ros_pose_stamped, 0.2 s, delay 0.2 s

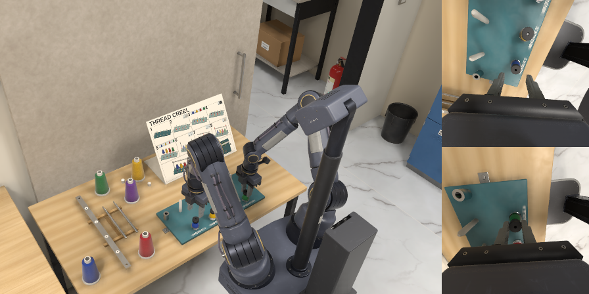R 403 -139 69, 0 0 -100, -100 0 0, 26. L 403 134 119, 0 0 -100, -98 -21 0, 47. Base. Camera -525 847 1436, 58 -51 -64, -62 -78 7
right_pose: {position: {x: 0.4025, y: -0.1386, z: 0.0687}, orientation: {x: 0.707, y: -0.707, z: 0.000, w: 0.002}}
right_gripper: {position: 0.0261}
left_pose: {position: {x: 0.4034, y: 0.1338, z: 0.1192}, orientation: {x: 0.779, y: -0.627, z: 0.001, w: 0.001}}
left_gripper: {position: 0.0467}
base: {forward: 0.0000, left: 0.0000, turn_left: 0.000}

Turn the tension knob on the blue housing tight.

right_pose: {position: {x: 0.4035, y: -0.1397, z: 0.0671}, orientation: {x: 0.707, y: -0.707, z: 0.001, w: 0.003}}
right_gripper: {position: 0.0121}
left_pose: {position: {x: 0.4033, y: 0.1314, z: 0.0758}, orientation: {x: 0.814, y: -0.581, z: -0.001, w: 0.000}}
